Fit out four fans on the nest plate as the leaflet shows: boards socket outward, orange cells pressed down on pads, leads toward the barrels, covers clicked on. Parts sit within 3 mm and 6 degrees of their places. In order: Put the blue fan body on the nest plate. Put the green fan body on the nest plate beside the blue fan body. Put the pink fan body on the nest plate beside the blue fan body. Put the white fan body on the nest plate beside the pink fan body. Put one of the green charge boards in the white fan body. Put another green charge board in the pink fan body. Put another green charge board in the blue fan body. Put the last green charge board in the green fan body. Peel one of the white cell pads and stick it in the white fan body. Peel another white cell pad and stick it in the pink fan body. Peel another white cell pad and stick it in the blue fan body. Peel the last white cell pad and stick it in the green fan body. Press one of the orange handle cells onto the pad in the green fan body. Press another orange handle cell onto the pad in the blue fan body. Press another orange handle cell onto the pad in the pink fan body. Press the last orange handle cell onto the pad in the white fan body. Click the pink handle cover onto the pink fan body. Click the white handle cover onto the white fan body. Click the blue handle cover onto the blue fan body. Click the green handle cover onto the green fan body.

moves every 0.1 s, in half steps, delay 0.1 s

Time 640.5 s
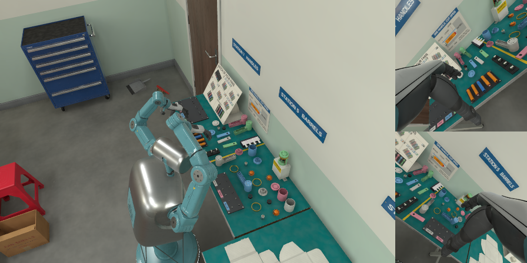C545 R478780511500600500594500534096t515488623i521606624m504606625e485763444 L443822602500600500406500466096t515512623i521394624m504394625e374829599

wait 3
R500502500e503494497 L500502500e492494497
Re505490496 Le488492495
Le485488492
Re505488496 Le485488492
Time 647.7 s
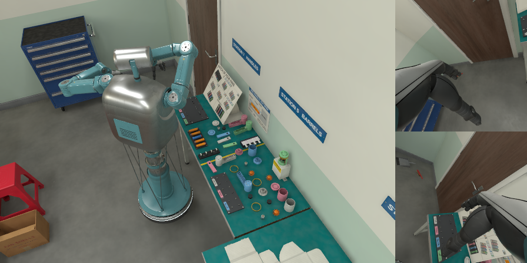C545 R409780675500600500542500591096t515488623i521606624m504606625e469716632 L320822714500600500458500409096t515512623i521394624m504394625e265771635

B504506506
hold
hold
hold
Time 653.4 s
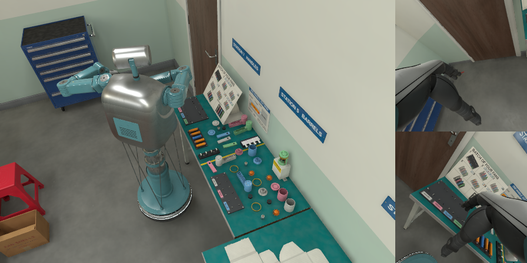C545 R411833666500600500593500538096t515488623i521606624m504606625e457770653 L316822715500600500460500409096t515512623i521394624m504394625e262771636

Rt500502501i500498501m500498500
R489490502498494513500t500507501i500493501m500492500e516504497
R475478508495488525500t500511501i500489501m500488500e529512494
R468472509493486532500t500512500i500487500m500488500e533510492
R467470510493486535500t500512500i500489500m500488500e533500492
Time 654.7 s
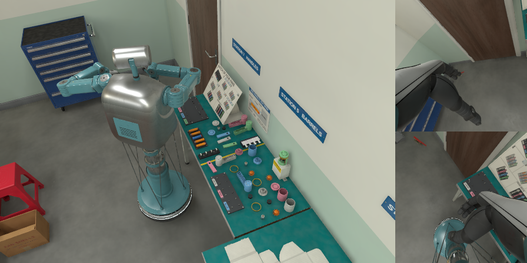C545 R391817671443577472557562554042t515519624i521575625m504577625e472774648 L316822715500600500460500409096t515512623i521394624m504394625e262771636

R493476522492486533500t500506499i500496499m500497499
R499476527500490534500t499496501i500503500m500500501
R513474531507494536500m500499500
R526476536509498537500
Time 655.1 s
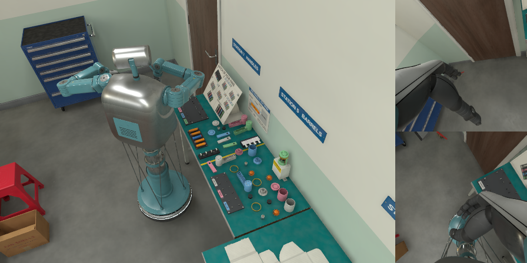C545 R389811675430562464537574556038t515521624i521573625m504575625e476778646 L316822715500600500460500409096t515512623i521394624m504394625e262771636

R538480538510500539500
R547484539511500538500
R554492535510500536500
R560500533510500536500
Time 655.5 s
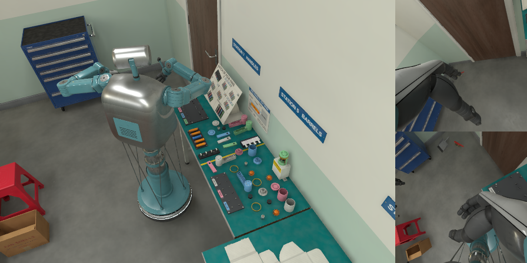C545 R399806684414541468513577563041t515519624i521575625m504575625e488787635 L316822715500600500460500409096t515512623i521394624m504394625e262771636

R574510531515506529500
R593520528518514521500
R603530522520518517500
R605540515519518516500
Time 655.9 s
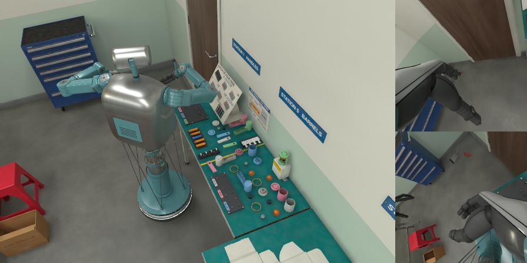C545 R417810691406528479505570571041t515519624i521575625m504575625e498795621 L316822715500600500459500409096t515512623i521394624m504394625e262771636

R606544509519518516500
R605546505519518516500
R601550495516518510500
R599554483514520504500
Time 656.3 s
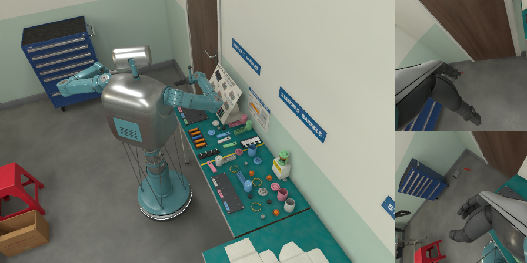C545 R439819692402520495508561579041t515519624i521575625m504575625e504802605 L316822715500600500459500409096t515512623i521394624m504394625e262771636

R594556471511520498500
R589558460509520495500
R585558455508518493500
R584560454508518491500
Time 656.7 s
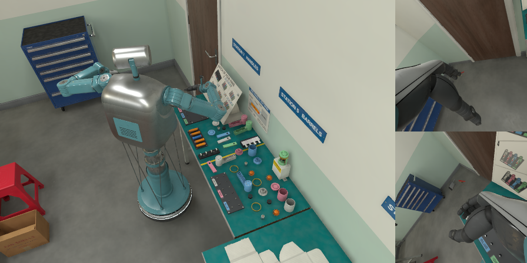C545 R459831685403522511522554581041t515519624i521575625m504575625e507804587 L316822715500600500459500409096t515512623i521394624m504394625e262771636

R584560454508518491500
R584560454506520492500
R583556449506520492500
R582552442506520492500
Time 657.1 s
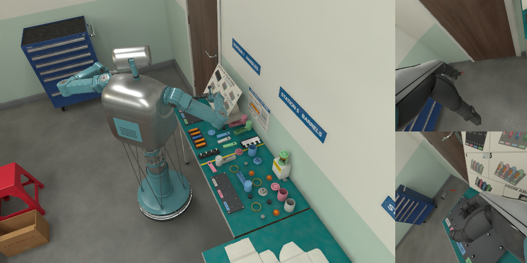C545 R475843677407527524535549580041t515519624i521575625m504575625e508804576 L316822715500600500460500409096t515512623i521394624m504394625e262771636

R577544430504518486500
R572534422500516482500e508464430
R564522412497514481500e512448429
R559514406497514481500e511440427
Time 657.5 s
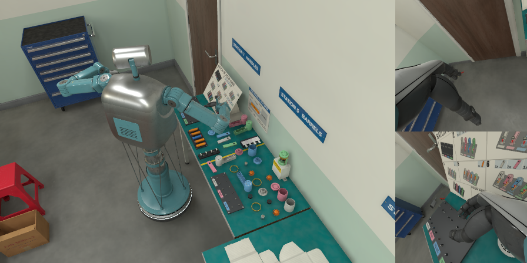C545 R492851663414536537550542576041t515519624i521575625m504575625e508800562 L316822715500600500459500409096t515512623i521394624m504394625e262771636

R558512405494512481500
R557510403494512481500
R555510405494512481500
R554512406494512481500
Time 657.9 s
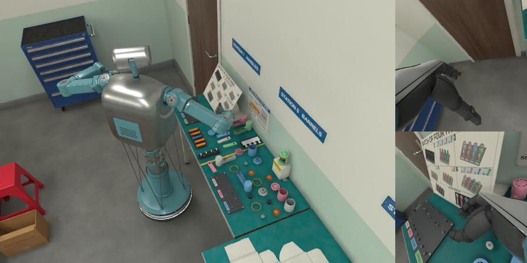C545 R505854642424549543563536569041t515519624i521575625m504575625e510787547 L316822715500600500459500409096t515512623i521394624m504394625e262771636

R554512406493514482500
R554512400493514482500
R550510396491512481500e447494432
R545510393489512481500e434508433
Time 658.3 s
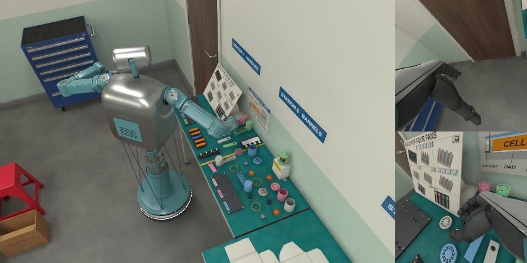C545 R519857620438563548575528560041t515519624i521575625m504575625e501780530 L316822715500600500460500409096t515512623i521394624m504394625e262771636

R536508392486508481500e428514438
R528508391483506480500e426514445
R522506391483504480500e420516450
R518506389482504479500e416522459
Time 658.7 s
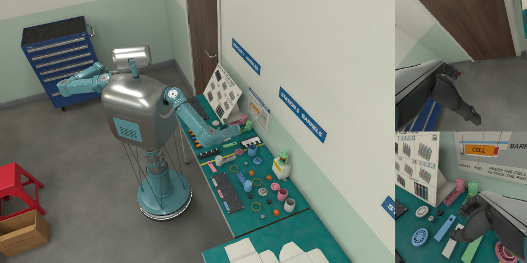C545 R525859599450574544581523553041t515519624i521575625m504575625e489783520 L316822715500600500460500409096t515512623i521394624m504394625e262771636

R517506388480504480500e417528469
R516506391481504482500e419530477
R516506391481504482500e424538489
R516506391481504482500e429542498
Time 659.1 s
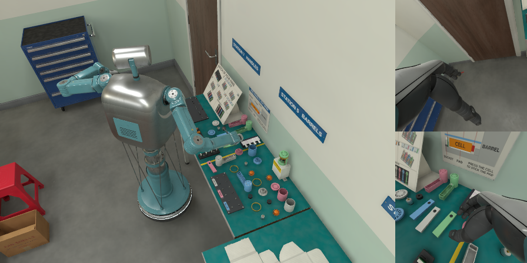C545 R530860575463586535586518548041t515519624i521575625m504575625e472788513 L316822715500600500460500409096t515512623i521394624m504394625e262771636

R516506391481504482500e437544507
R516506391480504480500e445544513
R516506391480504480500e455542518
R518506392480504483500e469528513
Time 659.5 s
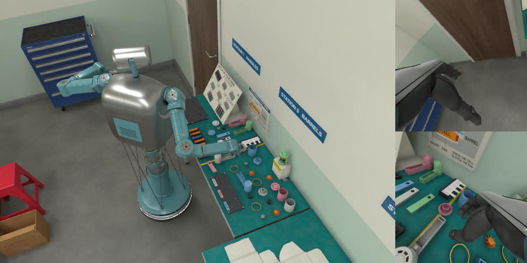C545 R535862548479595522590510543041t515519624i521575625m504575625e455800514 L316822715500600500460500409096t515512623i521394624m504394625e262771636

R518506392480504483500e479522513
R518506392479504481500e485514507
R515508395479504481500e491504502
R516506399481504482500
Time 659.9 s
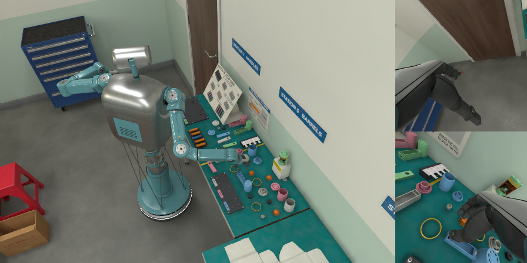C545 R539863525492599508592504539041t515519624i521575625m504575625e452803516 L316822715500600500459500409096t515512623i521394624m504394625e262771636

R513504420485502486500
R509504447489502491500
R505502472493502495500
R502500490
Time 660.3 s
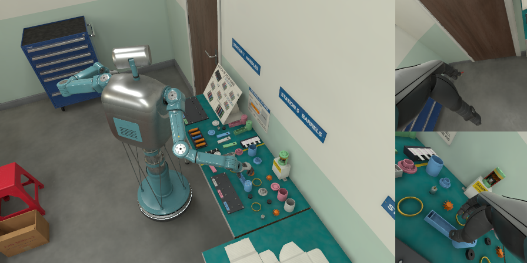C545 R542864512500600501593500538041t515519624i521575625m504575625e452802516 L316822715500600500460500409096t515512623i521394624m504394625e262771636

hold
hold
R498518507
R496534511
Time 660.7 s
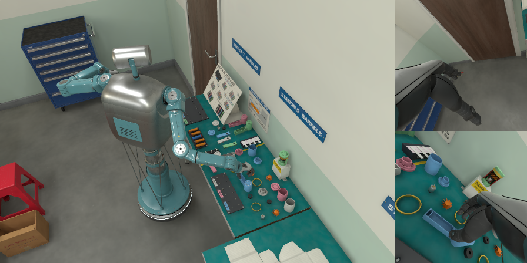C545 R542865512500600500593500538041t515519624i521575625m504575625e453803516 L316822715500600500460500409096t515512623i521394624m504394625e262771636

R495542510500498500500
R495540507
R497536505
R500532503
